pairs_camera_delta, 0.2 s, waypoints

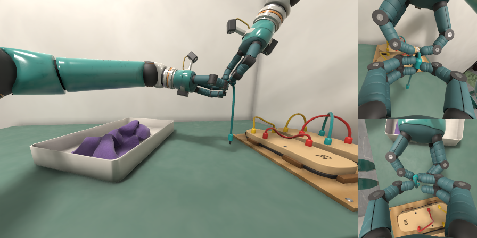R 134 -96 320, -49 85 19, 9 -16 98, 12, tips 0 -14 130, 12 14 130, -12 15 131. L 130 -79 319, 94 25 -23, -23 0 -97, 5, tips 0 12 128, 12 -10 130, -12 -10 130. Base. Camera 161, 0 -98 -20

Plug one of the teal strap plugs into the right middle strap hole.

R: position x=-1 y=+1 z=+0 rotation rx=+0.1 ry=+0.1 rz=+0.0 grip=-7 thumb thumb_x=+0 thumb_y=+3 thumb_z=+0 index index_x=+0 index_y=-5 index_z=+0 middle middle_x=+0 middle_y=-5 middle_z=+0 | L: position x=+0 y=+0 z=+0 grip=-5 thumb thumb_x=+0 thumb_y=-10 thumb_z=-6 index index_x=+0 index_y=+11 index_z=-7 middle middle_x=+0 middle_y=+8 middle_z=-5 | base forward=+0 left=+0 turn_left=+0.0
